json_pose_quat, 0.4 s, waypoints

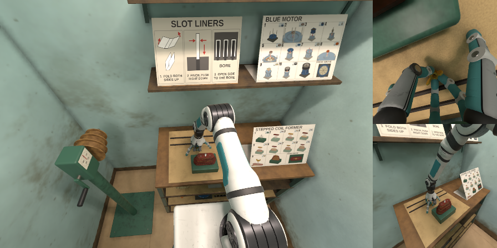R 650 54 828, 0 0 -100, 96 27 0, 15, tips 0 -15 146, 95 -31 142, 8 12 146, -10 14 146, -96 -31 142. Base. Camera 23 182 1805, 67 -5 -74, -7 -100 0
{"arm": {"position": [0.650, 0.054, 0.828], "rotation": [0.001, -0.606, -0.795, 0.000], "gripper": 0.015, "thumb": [0.000, -0.015, 0.146], "index": [0.095, -0.031, 0.142], "middle": [0.008, 0.012, 0.146], "ring": [-0.010, 0.014, 0.146], "little": [-0.096, -0.031, 0.142]}, "base": [0.000, 0.000, 0.000]}

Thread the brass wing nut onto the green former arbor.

{"arm": {"position": [0.624, 0.048, 0.899], "rotation": [0.000, -0.606, -0.795, 0.000], "gripper": 0.001, "thumb": [0.000, -0.007, 0.142], "index": [0.089, -0.029, 0.145], "middle": [0.005, 0.008, 0.144], "ring": [-0.006, 0.006, 0.143], "little": [-0.092, -0.030, 0.145]}}
